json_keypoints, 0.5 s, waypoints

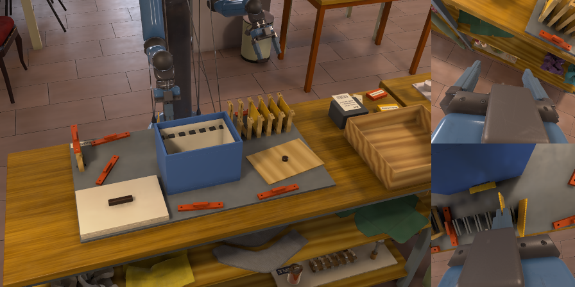R 566 -388 120, 41 -13 -90, -31 -95 0, 2. L 392 216 142, 64 0 -77, 0 -100 0, 94. Base. Camera 1832 -1006 1200, -64 42 -65, 53 85 2
{"right": {"points": [516.5, -372.0, 228.5, 569.3, -377.7, 120.3, 562.4, -398.6, 120.3]}, "left": {"points": [314.5, 215.6, 234.1, 391.7, 158.6, 142.2, 391.7, 272.6, 142.2]}, "base": [0.0, 0.0, 0.000]}

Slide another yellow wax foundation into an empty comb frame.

{"right": {"points": [530.8, -309.8, 287.9, 584.7, -315.8, 180.3, 577.2, -337.8, 180.3]}, "left": {"points": [314.4, 216.0, 233.6, 391.6, 159.0, 141.7, 391.6, 273.0, 141.7]}}
